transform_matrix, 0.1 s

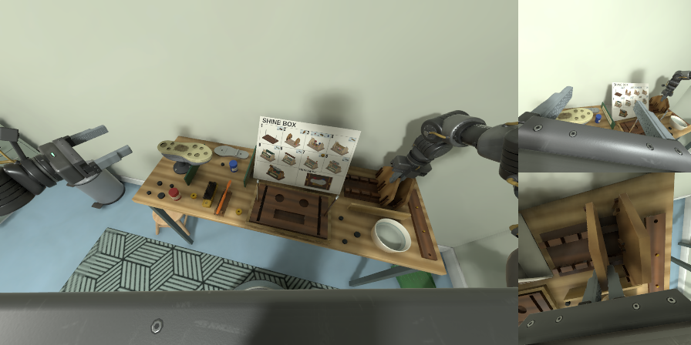R 553 -571 927, 0 0 -100, -24 -97 0, 12. L 469 363 1241, 78 -62 -11, -62 -78 0, 110. Base. Camera 124 -1 1564, 60 -1 -80, -1 -100 0
right matrix: 0.970 -0.241 -0.002 0.553 -0.241 -0.970 0.001 -0.571 -0.003 0.000 -1.000 0.927; gripper: 0.012
left matrix: 0.083 -0.621 0.780 0.469 -0.070 -0.784 -0.617 0.363 0.994 -0.003 -0.109 1.241; gripper: 0.110
base: 0.000 0.000 0.000

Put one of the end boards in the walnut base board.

right matrix: 0.970 -0.242 -0.002 0.553 -0.242 -0.970 0.001 -0.571 -0.003 0.000 -1.000 0.930; gripper: 0.000
left matrix: 0.083 -0.621 0.780 0.469 -0.070 -0.784 -0.617 0.364 0.994 -0.003 -0.108 1.241
